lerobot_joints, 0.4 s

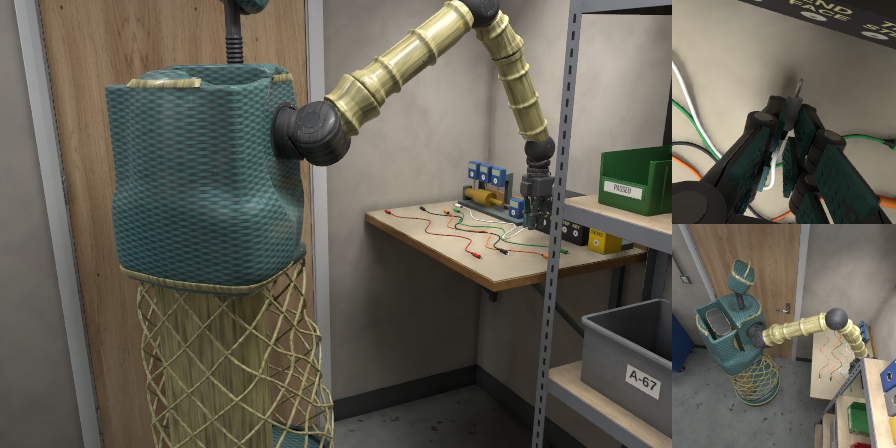R joints 142 35 -28 99 -12 -32 12, 581 -696 57, -1 0 -100, -70 -71 0, 10. Torso joints 688. Base. Camera -1254 -851 564, 88 39 -28, 40 -92 -2
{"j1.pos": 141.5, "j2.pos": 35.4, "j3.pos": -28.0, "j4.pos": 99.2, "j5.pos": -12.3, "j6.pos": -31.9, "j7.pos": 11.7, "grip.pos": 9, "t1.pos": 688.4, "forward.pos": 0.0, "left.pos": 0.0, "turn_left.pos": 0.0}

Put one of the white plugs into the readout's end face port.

{"j1.pos": 140.0, "j2.pos": 36.2, "j3.pos": -26.9, "j4.pos": 97.6, "j5.pos": -12.6, "j6.pos": -31.9, "j7.pos": 11.0, "grip.pos": 0, "t1.pos": 688.5, "forward.pos": 0.1, "left.pos": 0.0, "turn_left.pos": 0.0}
